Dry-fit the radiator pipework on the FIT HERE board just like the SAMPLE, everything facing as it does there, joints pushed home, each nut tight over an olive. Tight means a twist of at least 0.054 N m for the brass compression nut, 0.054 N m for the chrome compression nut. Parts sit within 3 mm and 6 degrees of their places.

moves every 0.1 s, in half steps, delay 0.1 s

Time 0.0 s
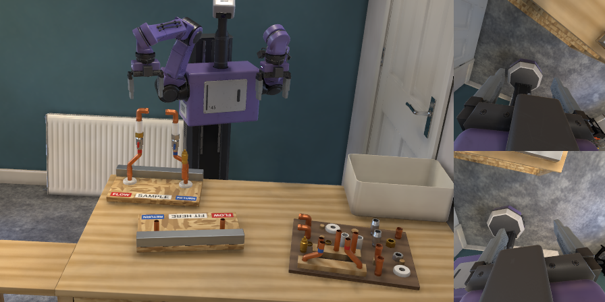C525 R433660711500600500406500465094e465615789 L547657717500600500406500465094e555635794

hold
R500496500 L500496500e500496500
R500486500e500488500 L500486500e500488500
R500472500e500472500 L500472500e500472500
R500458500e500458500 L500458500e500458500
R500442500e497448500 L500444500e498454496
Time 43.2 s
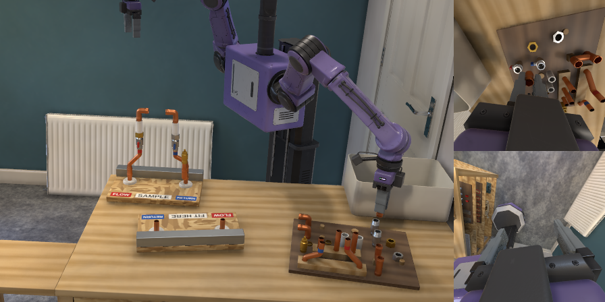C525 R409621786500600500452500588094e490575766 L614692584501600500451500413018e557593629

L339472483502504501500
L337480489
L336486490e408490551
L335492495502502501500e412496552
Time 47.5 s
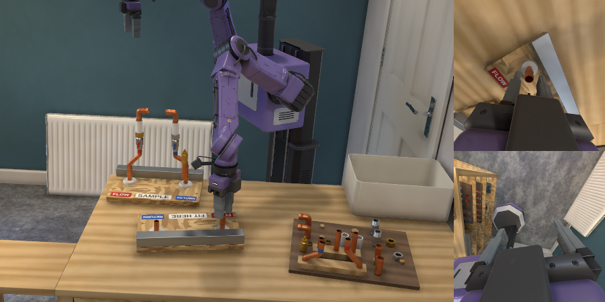C525 R409621785500600500452500588094e490575766 L508700584500600499445499416033e509602657

L562398476500554500500
L597412463500576500500
L623432452500592500500
L639456446500604497500
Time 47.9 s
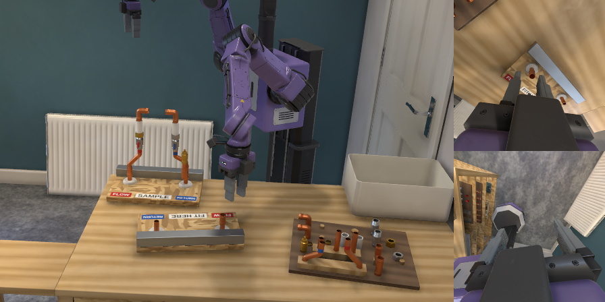C525 R409621786500600500452500588094e490575766 L520685579499600499419499442033e518593655

L645474445500612497500e583470442
L645488445498618496500e586480437
L645496445497620498500e593486435
L643504444497622498500e600492435
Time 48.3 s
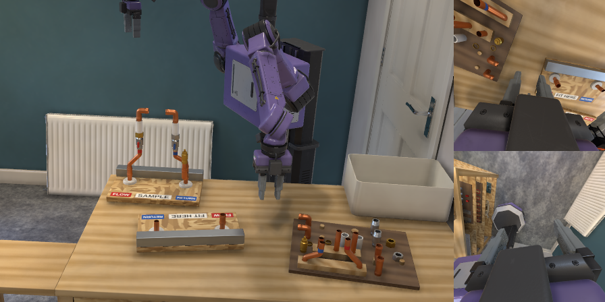C525 R409621786500600500452500588094e490575766 L541681571500600499400500494033e529589648

L642510446497622498500
L640518445498622496500
L640522445496620495500
L640526445496620495500
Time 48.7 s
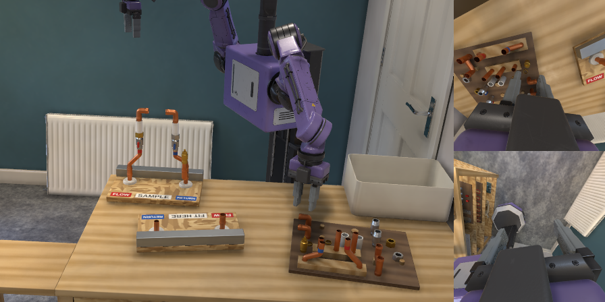C525 R409621786500600500452500588094e490575766 L564683563499600498419500559033e546588637

L640530445495616496500e608540448
L643538444495610496500e590556445
L644544443495604496500e574572443
L643552444496592495500e567586443
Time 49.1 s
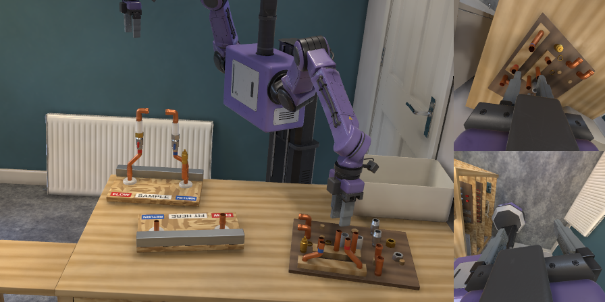C525 R409621786500600500452500588094e490575766 L587688554499600497471502596033e565594628

L634554447496578495500e572594449
L608552458498552496500e566586462
L578542468e551568475
L543526482
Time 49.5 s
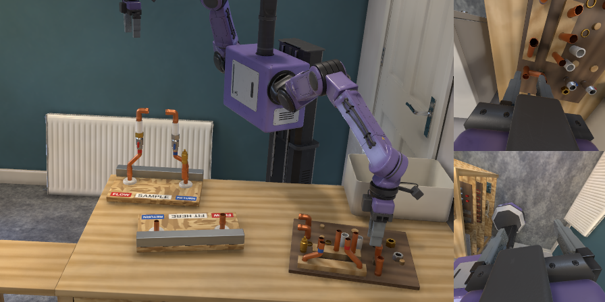C525 R409620785500600500452500588094e490575766 L609698546499600497514503599033e579611619

L520512490
hold
hold
hold
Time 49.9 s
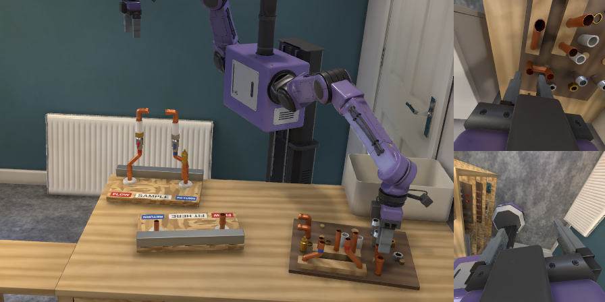C525 R409621786500600500452500588094e490575766 L612699544499600497515504599033e581614618

hold
L500514500
L498528499
L499548502
L500556500
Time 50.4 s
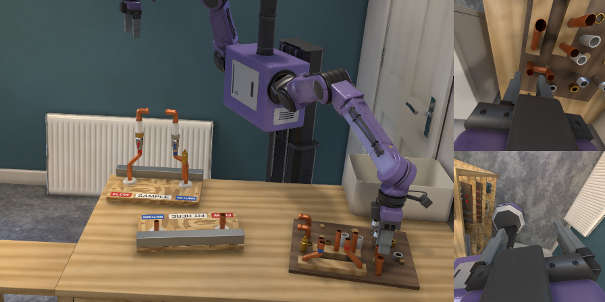C525 R409621786500600500452500588094e490575766 L612701544499600496515504599033e581614618

L500550500
L500538500
L500520500
hold
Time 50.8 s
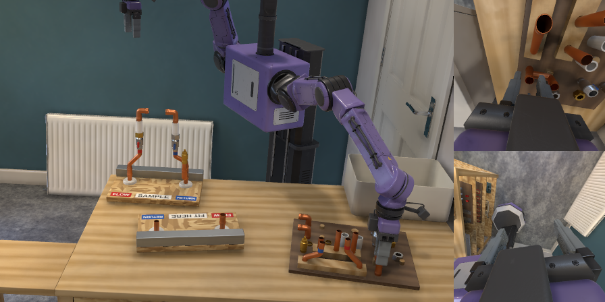C525 R409621785500600500452500588094e490575766 L612709544499600496515504599033e582619616

hold
L500500500
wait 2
L500500500499502502467
hold
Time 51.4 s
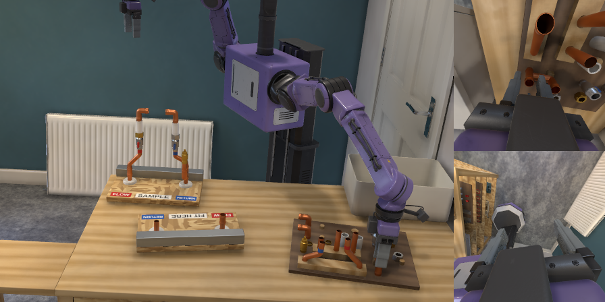C525 R409621786500600500452500588094e490575766 L612710544499600496514504599033e582619616

hold
L500500500500500500500
L500494500
L500482500
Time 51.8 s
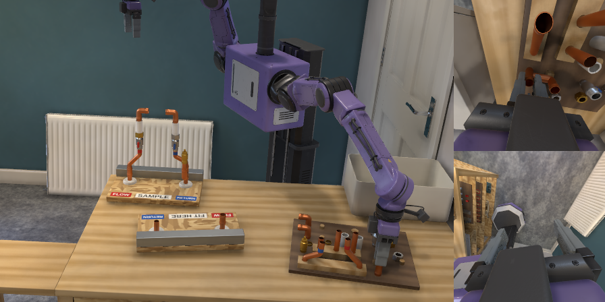C525 R409621786500600500452500588094e490575766 L612710544499600496515504599018e582619616

L499456502
L496426502
L484396505500498500500e468444516
L463376510501496498500e449430522
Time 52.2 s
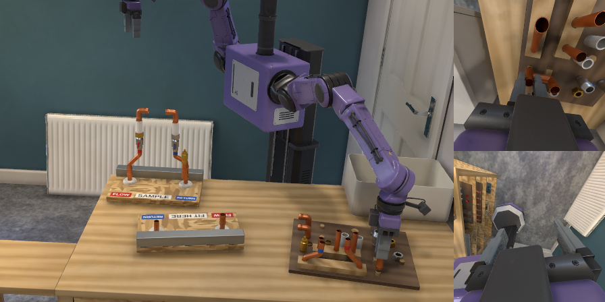C525 R409621785500600500452500588094e490575766 L612703544499600495515505599018e582616617

L434372516503494500500e433420530
L402380522503494500500
L375398527502492501500
L357420531502492501500
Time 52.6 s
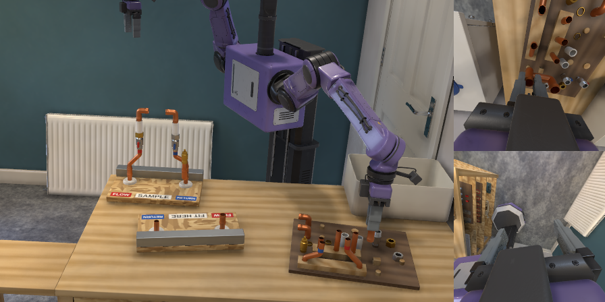C525 R409621786500600500452500588094e490575766 L601683547500600496512504599018e572603622

L347440536503492500500
L338456537504492501500
L334470539504492501500e407466548
L333480538503490502500e408478547
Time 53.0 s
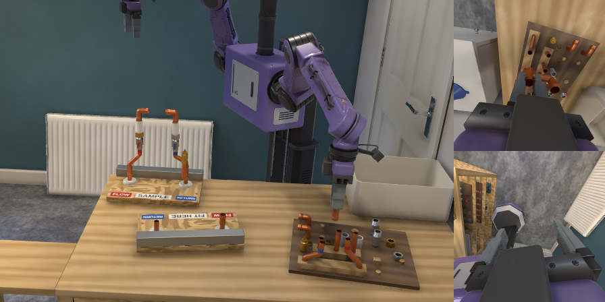C525 R409621786500600500452500588094e490575766 L576673552500600496507504600018e558592630

L331490540502490501500
L331498540503490500500
L331506540503490500500
L331512540504490501500
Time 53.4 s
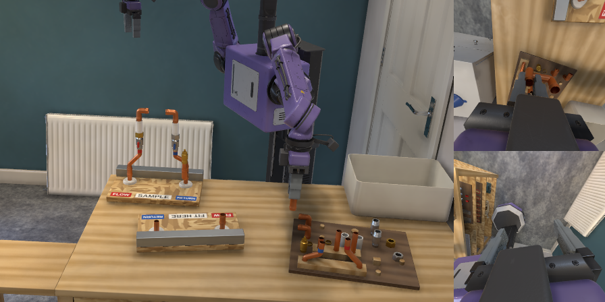C525 R409621786500600500452500588094e490575766 L546671559500600497501503600018e540589639

L333518538503490502500
L333522538502492501500
L333526538502492501500
L335528537502492501500
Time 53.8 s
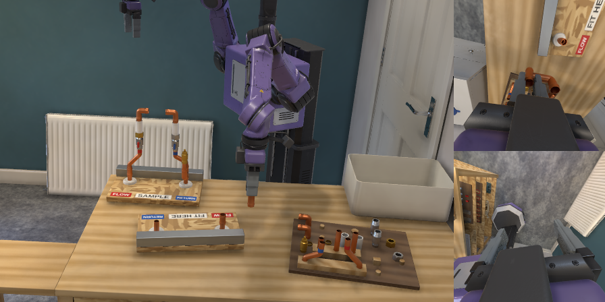C525 R409621786500600500452500588094e490575766 L522674564500600498496502600018e531591643

L337534539502490501500
L338538537502492501500
L339544535502492501500e435560507
L339546535502494501500
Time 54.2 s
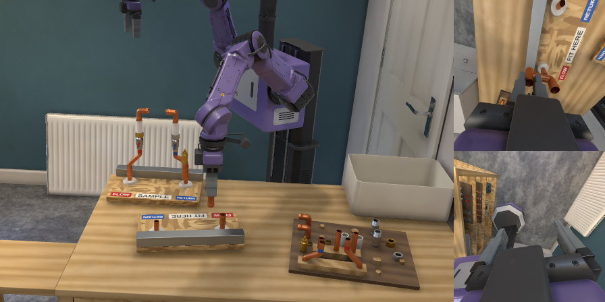C525 R409621786500600500452500588094e490575766 L492680570501600499491501600018e519599646

L342552535502494501500
L345556535502494501500
L365554532
L393544523
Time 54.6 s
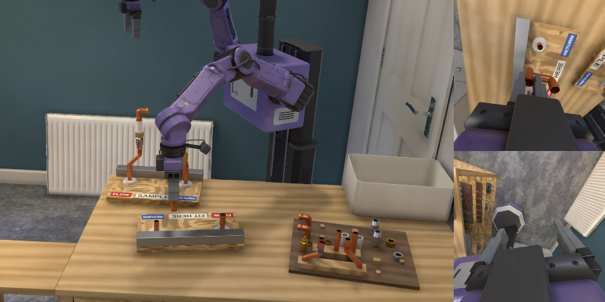C525 R409621786500600500452500588094e490575766 L470688575501600500488500599018e511609645

L429530515
hold
hold
L497500500499500502500
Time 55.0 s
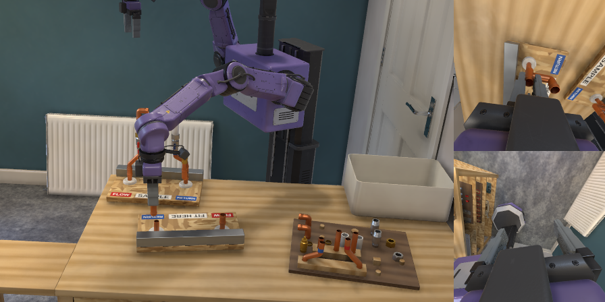C525 R409621786500600500452500588094e490575766 L458693578501600500487500599018e508619643

L500500500
hold
hold
L510506500
L517512500497500500500
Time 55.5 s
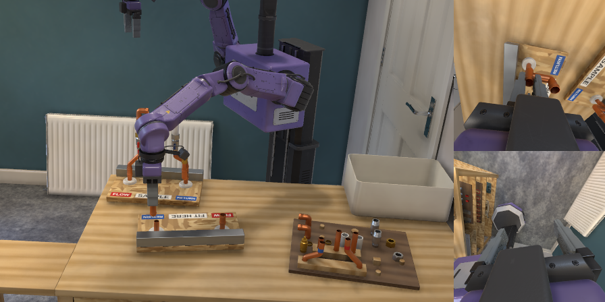C525 R409621786500600500452500588094e490575766 L458693578500600500487500599018e508619643

L517520500
L510524503
L504526501
L502528501
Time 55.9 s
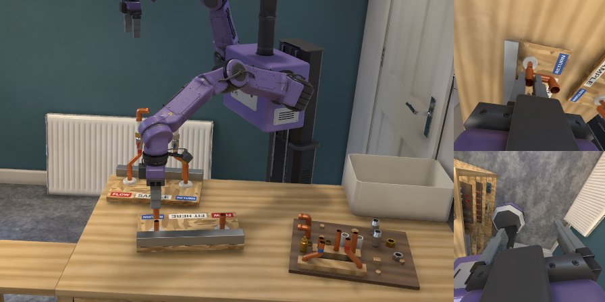C525 R409621786500600500452500588094e490575766 L460695578500600499487501599018e507618644

L500528500
L500524500
L500516500
L500508500
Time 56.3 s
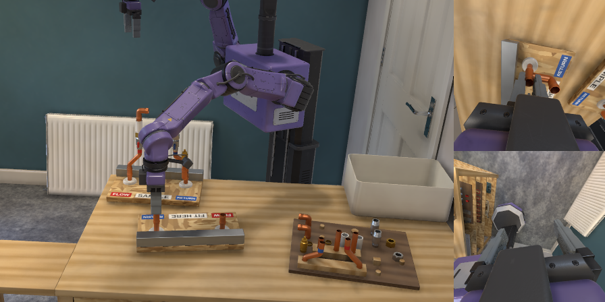C525 R409621786500600500452500588094e490575766 L460700578500600499487501599018e507620644

hold
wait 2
L500502500
L500506500
L500512500
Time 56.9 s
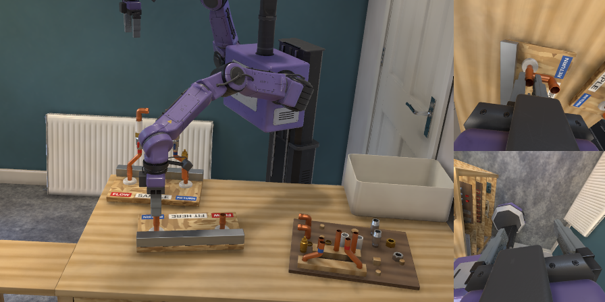C525 R409621786500600500452500588094e490575766 L460701578500600499487501599018e507621644

L500518500
L500522500
L500526500
hold
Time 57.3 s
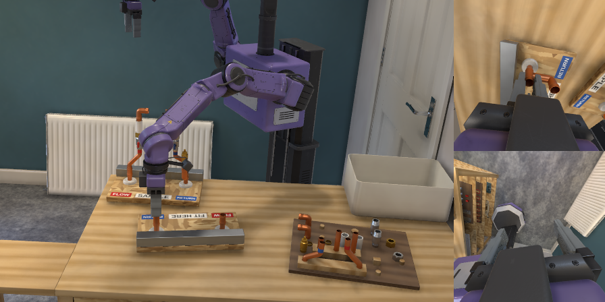C525 R409621786500600500452500588094e490575766 L460702578499600498487502599018e506621643

L501522498
L501510498
L500498500e496498505
L500496500e496498505
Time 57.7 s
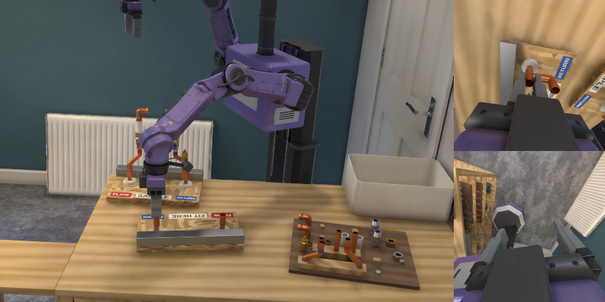C525 R409621786500600500452500588094e490575766 L460702578499600498487502599018e507621643

L500494500e495500504
hold
hold
hold
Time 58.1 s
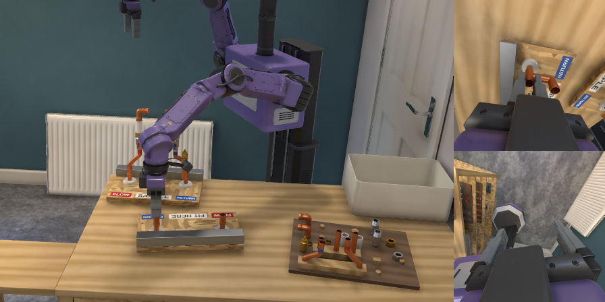C525 R409621785500600500452500588094e490575766 L460702578500600499487501599018e506621644

L500498500500500500500
hold
hold
hold
L500500500
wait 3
L500500500500500500510
hold
hold
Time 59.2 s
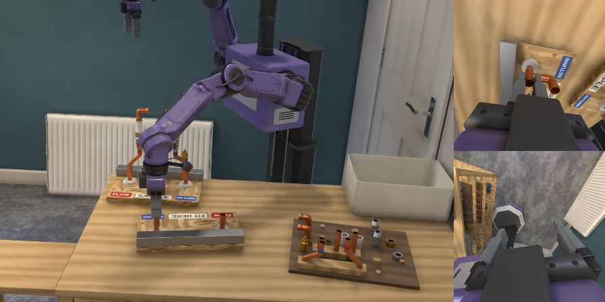C525 R409621786500600500452500588094e490575766 L460702578500600499487501599018e506621644

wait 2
L500490500
L500476500
L506450499
L514424498
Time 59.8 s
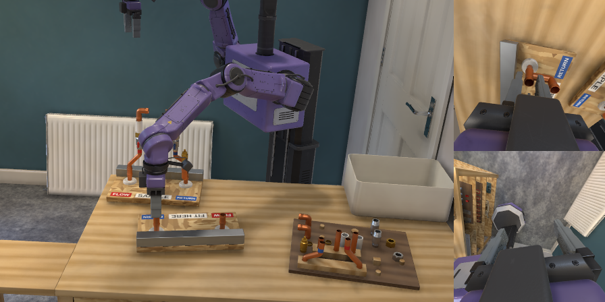C525 R409621786500600500452500588094e490575766 L460701578500600499487501599028e506621644

L539404491500502500500
L572396484498504499500
L605400476500506497500
L629406471500506497500e549414514
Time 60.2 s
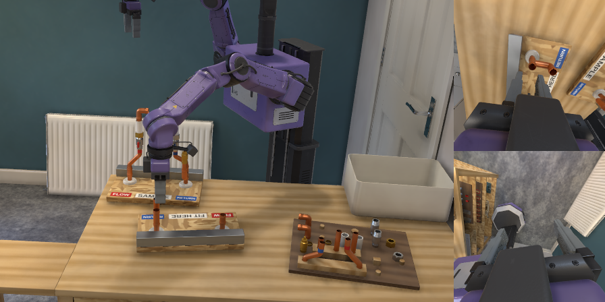C525 R409621786500600500452500588094e490575766 L467685576500600498488501599028e511607646

L644414467501508498500e554422510
L651424465501508498500
L656432464502508497500
L659438463501508496500
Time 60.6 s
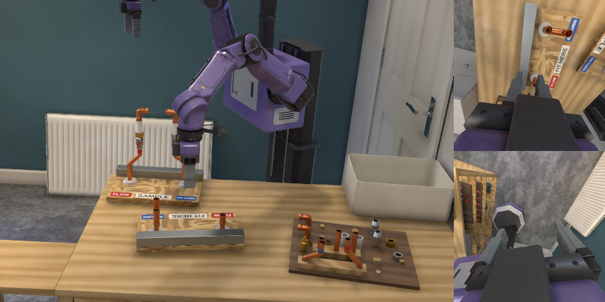C525 R409621786500600500452500588094e490575766 L487673572500600498492502600028e518598648

L662446463501508496500
L665452463500510497500e567462487
L666460461501510496500e566472482
L666466461501510496500e567478477
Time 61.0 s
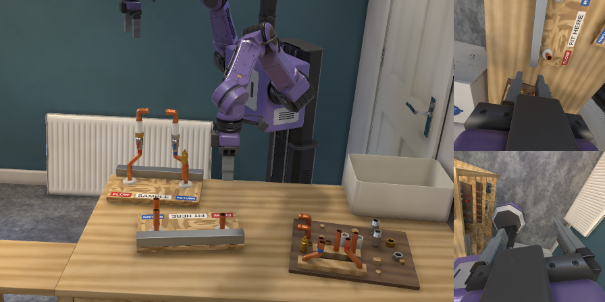C525 R409621786500600500452500588094e490575766 L516662565501600499497501600028e532588646

L666474461501510496500e569484471
L669484460500510497500e571492468
L669494460500510497500
L669504460500510497500
